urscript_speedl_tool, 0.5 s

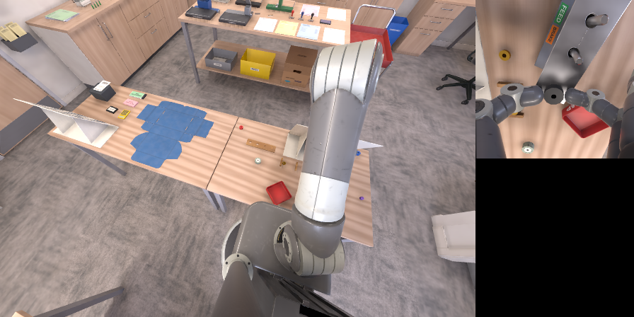R 396 805 323, 0 100 0, -28 0 -96, 26, tips 0 -26 157, 30 109 170, 0 23 159, -30 116 164. Base. Camera 1722, 0 88 48, 100 0 0

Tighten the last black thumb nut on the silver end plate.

speedl(in_tool([-0.002, 0.000, 0.000, 0.00, 0.00, 0.17]), a=5)
rq_move(249)
set_thumb([0.000, 0.029, -0.012])
set_index([0.000, -0.004, 0.005])
set_middle([0.000, -0.043, -0.021])
set_ring([0.000, -0.007, 0.005])
set_base([0.000, 0.000, 0.000])
